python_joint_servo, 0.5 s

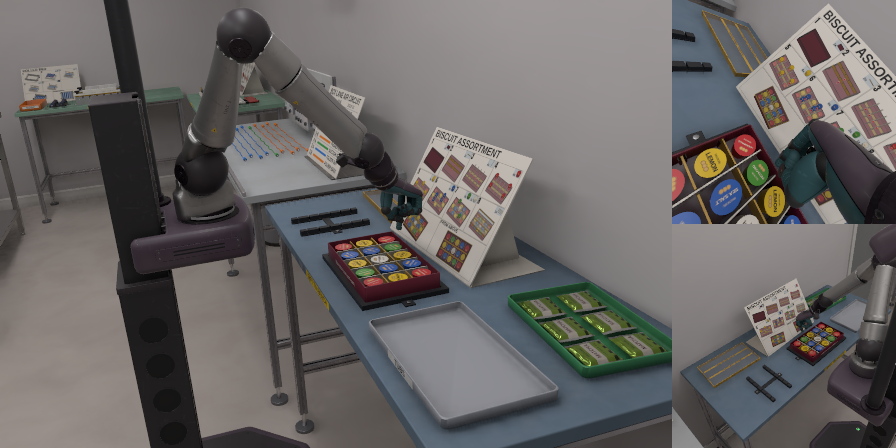R joints 61 37 46 117 18 14 -72, 491 -81 944, 0 0 -100, 88 47 0, 0, tips 22 45 80, 17 48 124, 6 43 75, -10 40 66, -22 38 60. Torso joints 711. Base. Camera -22 -1389 1460, 25 91 -34, 95 -29 -7
arm.servo_j([1.071, 0.638, 0.801, 2.036, 0.316, 0.238, -1.258])
arm.gripper.move(0.000)
arm.move_thumb(0.022, 0.045, 0.080)
arm.move_index(0.017, 0.048, 0.124)
arm.move_middle(0.006, 0.043, 0.075)
arm.move_ring(-0.010, 0.040, 0.066)
arm.move_little(-0.022, 0.038, 0.060)
torso.move(0.711)
base.move(0.000, 0.000, 0.000)

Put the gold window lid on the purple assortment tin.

arm.servo_j([0.996, 0.748, 0.816, 1.960, 0.212, 0.354, -1.371])
arm.move_thumb(0.021, 0.045, 0.080)
arm.move_index(0.017, 0.048, 0.125)
arm.move_middle(0.006, 0.043, 0.074)
arm.move_little(-0.023, 0.038, 0.060)
